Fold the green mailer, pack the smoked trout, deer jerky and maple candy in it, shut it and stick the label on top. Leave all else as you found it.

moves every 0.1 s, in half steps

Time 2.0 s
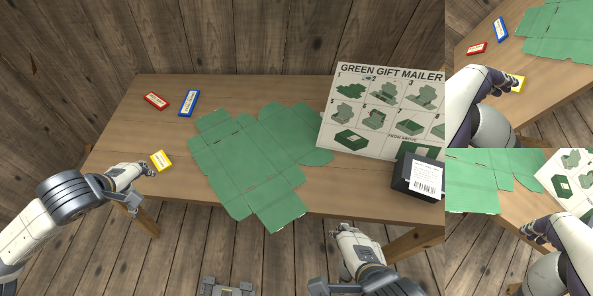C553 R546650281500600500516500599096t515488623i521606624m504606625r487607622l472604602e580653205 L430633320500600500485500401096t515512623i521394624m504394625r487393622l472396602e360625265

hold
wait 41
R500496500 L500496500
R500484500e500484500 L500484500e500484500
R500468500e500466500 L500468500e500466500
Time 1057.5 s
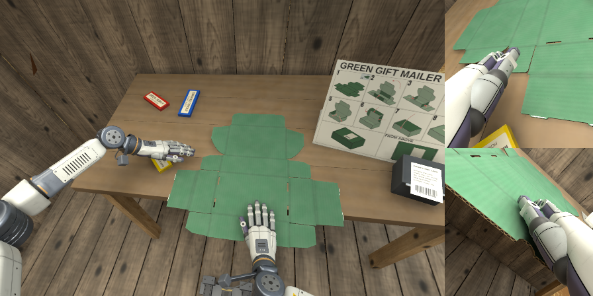C553 R502696309501593537502463593029t556604574i527642597m504654602r482644598l460623585e577659231 L430673363514597482410505457029t556396574i527357597m504346602r482355598l460377585e356621297

hold
Rr501493507
Ri501493507
R498532499496500500500 L502508501
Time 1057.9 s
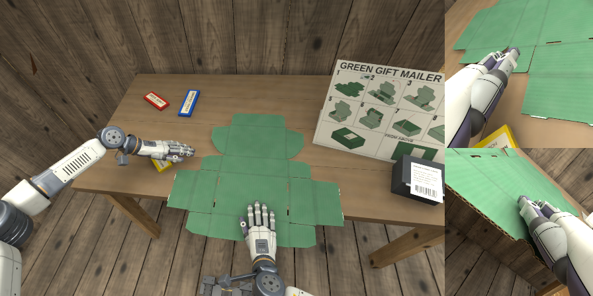C553 R502696309501593538502462593029t556604574i527643598m504653602r482644598l460623585e577659231 L430673363514597482410505457029t556396574i527357597m504346602r482355598l460377585e356621297

R499540506512500500500 L502518501500502500500
R499542509522500499500i501494506 L502518501
R500540512524498499500 L502510501
R499538513526498500500i501495505 L502518501
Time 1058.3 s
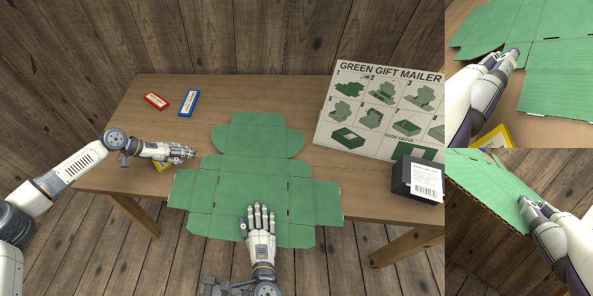C553 R502700312501582558501442582027t556604574i527641599m504651605r482642600l460623585e575665226 L430676363514597482409505458029t556396574i527357597m504346602r482355598l460377585e356622297

R499538516528500501500m502490509r501495505 L503540502
R498532511519500500500i501497504 L512550500
Ri501498503m502492508r501496504 L522544499e515512507
R499514494486498500500i500497503m502492507r501496504e506488509 L535528496
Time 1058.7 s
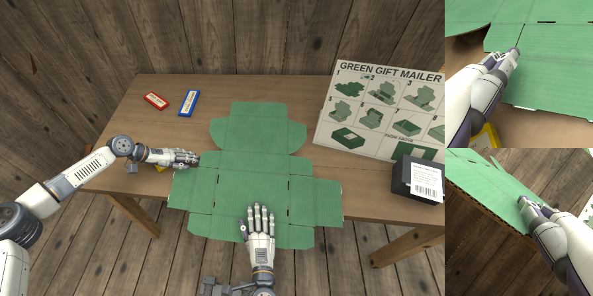C553 R502702314501573568502432573027t556604574i527641600m504651605r482643599l460623585e573670223 L433685363514597482409505458029t556396574i525357598m504346602r482355598l460377585e358626297

R500506486468500501500t499501500i501501499r501497504e513474517 L545512495
R501502484457500501500i501498502m502492507 L540502492
R499500483452498501500i501498502m503493507r502497503 L527500495
R498500485451496500500i501494505r502497503l500501499 L514498497i509497497
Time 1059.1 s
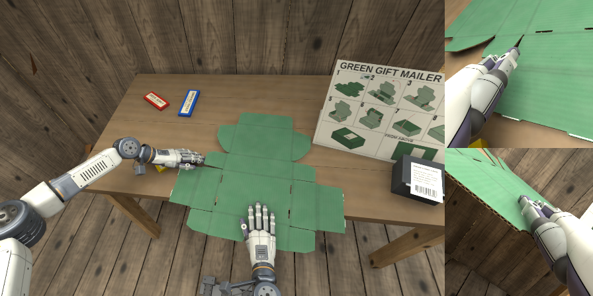C553 R502699310501586550503450586029t555604574i527643597m502653602r482645598l460624585e575664226 L438685362515597482410506457029t556396574i522358598m503347603r482355598l460377585e361625299

R498504485451496500500t500499500i501496504m505493508 L510496499i510497497m500500499
R499508487460496501500t500500501i501497503m505492508r502496505 L510492499i506497497
R498516492472496499500t501500500i501496504 L514490497i507498497
Ri501495505m506490510 L527476495i507499498m501500500
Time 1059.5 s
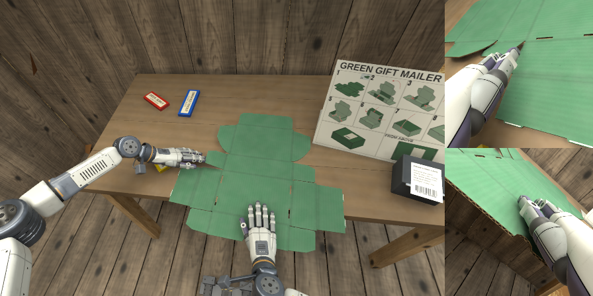C553 R502697308501593537503463593031t556604574i527645595m502655599r482647596l460624584e576660230 L439683362515597482410506457028t556396574i524356596m504349606r482355598l460377585e361624299

Rm506489511r502496505 L542460493i508499498m501500500
Rt501500500m506489512 L557458491i508499499
Ri501495506m507488512 L566472489i506500500
Rt501499500r502495506 L570490490m500499499
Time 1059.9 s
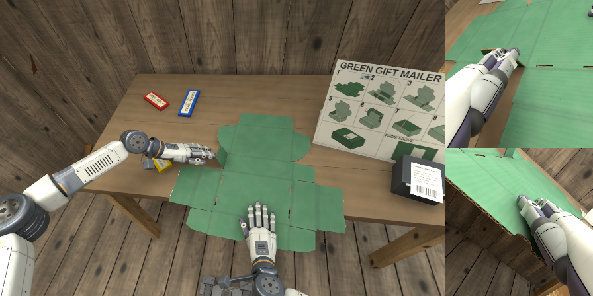C553 R502697308501593537503463593032t557604574i527645595m503655599r482647595l460624584e576660230 L450675360515597482410506458029t556396574i531353592m505351607r482355598l460377585e365621301

Ri500494507m507487513 L572502491i502502503e548486518
Rt499500500i500493508m507487514r502494506 L566522492i501503504m500499498
Rm507486514 L561538493m500499498
Ri500493508r502495505 L548552495i498503504
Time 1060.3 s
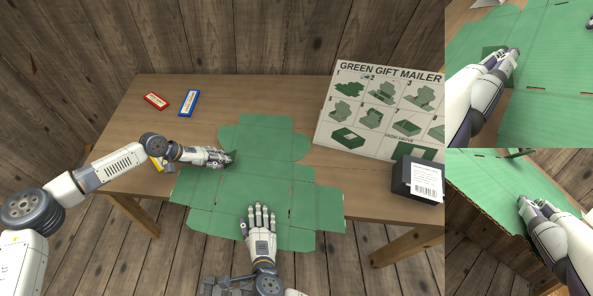C553 R502697308501593537503463593031t556603574i527645596m504655600r483646596l460624584e576661230 L462678358514597482409506458028t556396574i533355595m505351608r482355598l460377585e374621304

Ri500493508r502493507 L535560496i495502503m500495494
Rm507486513 L519548500i495501501m499495493
Rm507486513 Li496500500m499495493
Ri500493507m507486513r502493507 L497486501m498497495
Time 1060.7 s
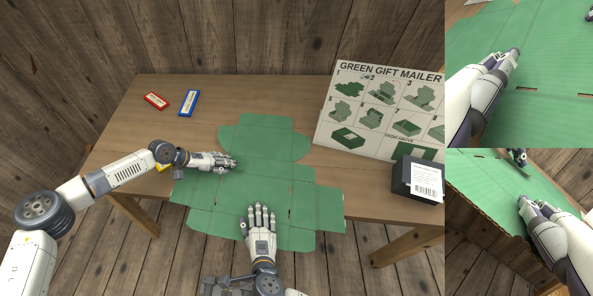C553 R502697308501593538503462593030t556604574i527644597m504654601r483645597l460624584e576661230 L467686357515597482409507458028t555396574i527357597m505348604r482355598l460377585e378626304

Rm508486513 L491452499m498497495e487464499
Ri500494506 L483424497m499497494e478448498
Ri499494506m508486513r501493507 L476418490m500499497e469446493
L461436471502502501500m501500499
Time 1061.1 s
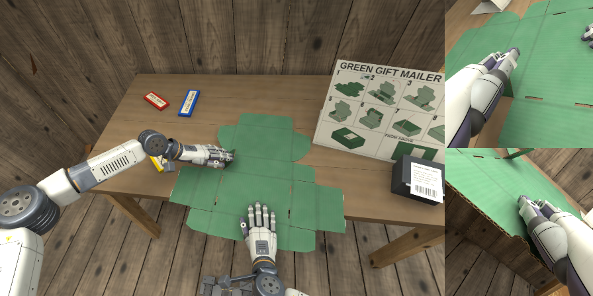C553 R502697308501593538503462593030t556604574i527643597m504654601r483644597l460624584e576660230 L464673356514597482409506458029t556396574i527356597m504348604r482355598l460377585e373617304

L441460451506502501500m501499498
L425484432509504501500m501500500
Rr501492508 L420498424511506502500
Rm508486514r501493507 L419510421511506502500m500500499e402490441
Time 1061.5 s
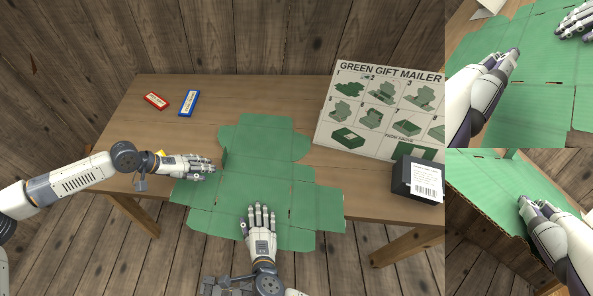C553 R502697308501593538503462593030t556604574i527643597m504654601r482644598l460624584e576660230 L448667341513599490408508462027t556396574i527356597m505351607r482355598l460377585e354612295

Rr501492508 L421520422509506501500e407494434
L425530424510506499500m500499499
L426540426510506499500m500496495
Rm508485514 L427546424509508501500m500494493
